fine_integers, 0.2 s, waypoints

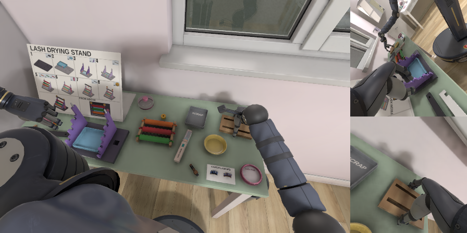R 617 44 18, 0 0 -100, 97 24 0, 88, tips 14 -5 125, 24 97 126, 7 98 125, -10 42 56, -22 42 51. L 161 614 123, 25 3 -97, -33 94 -6, 18, tips 15 -31 125, 24 -63 126, 7 -63 125, -10 -40 66, -21 -39 59. Base. Head 33 51. Camera 114 41 611, 52 34 -78, 54 -84 0
61698,4390,1759,-19392,-24705,-3,8773,1414,-524,12474,2405,9738,12555,653,9761,12522,-979,4198,5623,-2191,4163,5133,16106,61376,12280,-4884,28451,-197,1758,1518,-3071,12470,2398,-6313,12558,677,-6345,12525,-977,-4049,6571,-2100,-3914,5908,0,0,0,5751,8984

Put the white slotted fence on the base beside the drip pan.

61699,4383,1754,-19379,-24698,16,7474,1514,-524,12474,2405,9738,12655,653,9761,12622,-991,4178,5623,-2158,4164,5124,16111,61372,12284,-4881,28450,-195,1780,1535,-3072,12475,2420,-6237,12562,673,-6327,12518,-979,-4047,6579,-2071,-3918,5918,5,0,-3,5725,8987
